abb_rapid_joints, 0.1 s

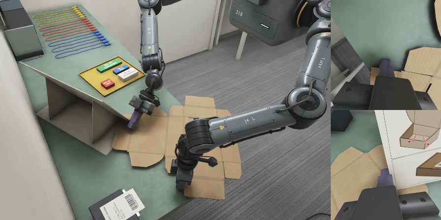R joints 75 25 -118 86 -9 -37 108, 622 -53 860, 70 27 -66, 37 -93 2, 0. L joints 63 31 -75 61 -71 -24 72, 597 268 834, 13 3 -99, -63 -77 -11, 0. Torso joints 469. Base. Camera 891 580 1622, -41 -59 -70, -84 54 3
T_ROB_R: MoveAbsJ [74.8,25.2,-117.5,85.9,-8.6,-36.9,107.9], vmax, fine, tool0;
T_ROB_R: g_MoveTo 0.0;
T_ROB_L: MoveAbsJ [62.8,31.2,-75.4,60.6,-71.2,-24.3,72.1], vmax, fine, tool0;
T_ROB_L: g_MoveTo 0.0;
Set_torso [469.5];
Set_base [0.0,0.0,0.0];

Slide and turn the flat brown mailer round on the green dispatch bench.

T_ROB_R: MoveAbsJ [74.7,25.6,-117.7,85.6,-8.2,-37.3,107.5], vmax, fine, tool0;
T_ROB_R: g_MoveTo 5.0;
T_ROB_L: MoveAbsJ [63.0,30.9,-76.0,59.6,-72.0,-25.0,71.9], vmax, fine, tool0;
T_ROB_L: g_MoveTo 0.3;
Set_base [-0.1,0.0,0.0];
